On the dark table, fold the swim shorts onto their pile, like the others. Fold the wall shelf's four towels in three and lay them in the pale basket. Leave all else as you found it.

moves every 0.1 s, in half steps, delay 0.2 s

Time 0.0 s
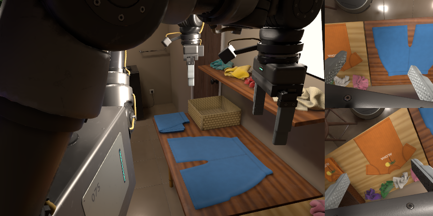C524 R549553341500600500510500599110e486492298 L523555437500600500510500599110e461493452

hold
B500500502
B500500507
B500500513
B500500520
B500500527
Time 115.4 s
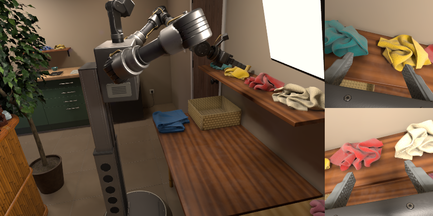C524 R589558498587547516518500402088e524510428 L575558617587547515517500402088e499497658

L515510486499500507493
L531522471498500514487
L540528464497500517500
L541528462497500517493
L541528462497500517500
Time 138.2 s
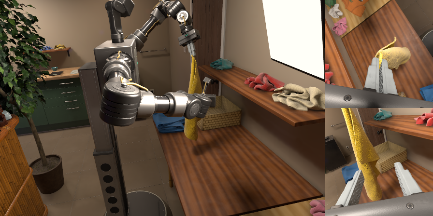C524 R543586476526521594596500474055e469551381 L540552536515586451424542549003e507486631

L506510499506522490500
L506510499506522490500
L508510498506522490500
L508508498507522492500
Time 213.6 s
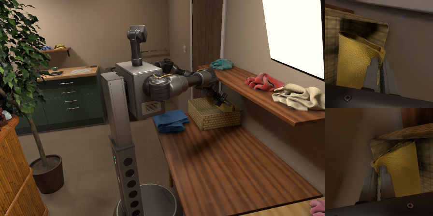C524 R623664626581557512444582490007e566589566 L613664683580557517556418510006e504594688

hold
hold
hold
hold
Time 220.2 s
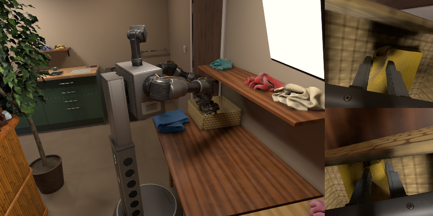C524 R593693620533594497407532484027e563605567 L584693676530594514593468516027e511598679

R496500500501500502500
hold
hold
hold
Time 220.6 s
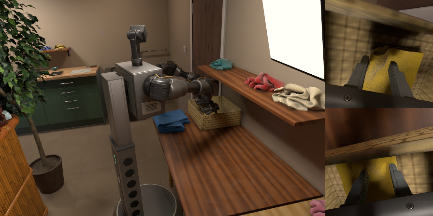C524 R593693620532595497407531483037e562605567 L583693676529595514594469517036e510598679

hold
hold
R501500497
R502500495
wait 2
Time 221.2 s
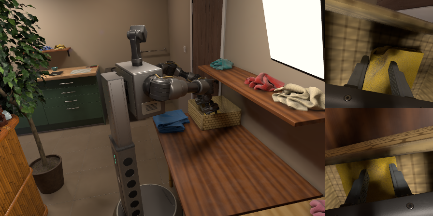C524 R593693620532595497406531483037e563605567 L583693676529595514594469517036e510598679

hold
R493488499501500497500 L493488499
R486474498 L487474495501500497500
R479456497503500496500e518470487 L479456495499500494500
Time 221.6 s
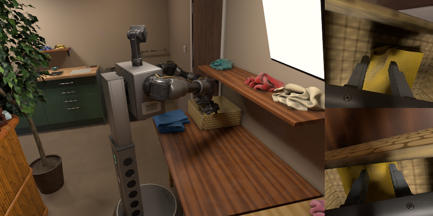C524 R593693619532595497406531483037e563605566 L583693676529595514594469517036e510598679

R471444496504498496500e520452490 L472446494498500492500
R466434495504498494500e521432488 L466434495496502493500
R462434492504498494500e511422499 L461432493497502495500e464450545
R462434492504500494500e507418501 L462432494497502495500
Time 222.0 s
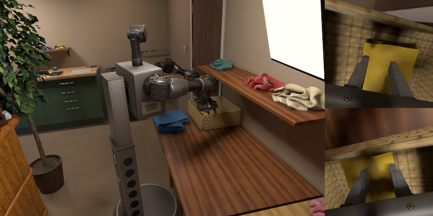C524 R589686619534594499407534484037e566599564 L580686675533594513592466517036e506592686

R462434492504500496500 L463434494496502493500
R461438493504498496500e495418503 L461438493496502493500
R461438493506498495500e486404507 L461440493496502491500
R458438492505498493500e477402512 L459440494496502491500
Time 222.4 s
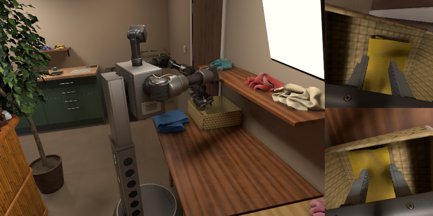C524 R582673618539592502409539484037e568584563 L572672674537592511591462516036e498583694

R458442492505498493500e474418511 L459442494496502493500
R473462495e482444504 L473462495497502495500
Re492478502
hold
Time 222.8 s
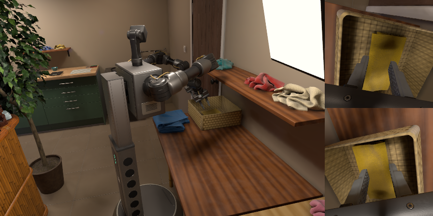C524 R574660616543590507412544484037e565566565 L564660673543590508589456516036e488576701

hold
L502500499
hold
hold
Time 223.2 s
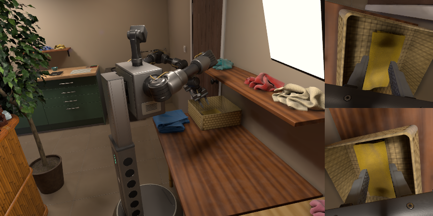C524 R573659616543590507412544484037e563563565 L563659672544590507588456516036e486576702

R497498499 L497496499
hold
hold
hold
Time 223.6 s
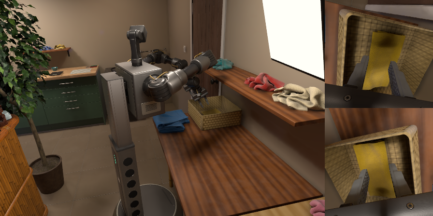C524 R572658616544590507412544484037e563563565 L562658672544590507588456516036e486575702

R488490484496488500500 L486490489505512502500
R477482467491478500500 L475482481509522505500
R471476459487472500500 L470476475512528505500
R470474457487470500500e493452486 L470474475513530505500
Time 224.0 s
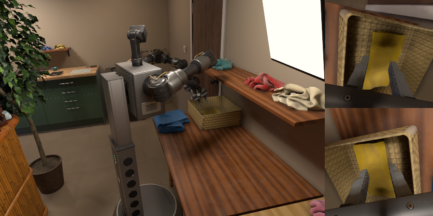C524 R572658615543590508412544482037e564562565 L562658672544590507589456513036e486575702

R471474459487470500500e487442487 L470474475513530505500
R472476461486472503497e487448487 L469478478512530507500
R472478461486472503500 L471478477512530507500
R472476458485470501500 L471476477512530505500
